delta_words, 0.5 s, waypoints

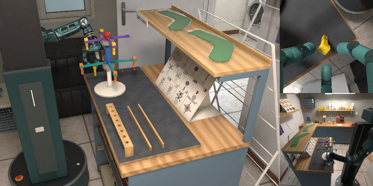R -278 736 1612, 0 100 0, -63 0 77, 40, tips 0 -28 152, 24 14 152, -25 14 152. Base. Camera 834, 0 51 86, 100 -1 0

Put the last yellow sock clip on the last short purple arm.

R right 3 down 10 near 2 cw 6 close 11t500504499i496498499m503498499 B500500500
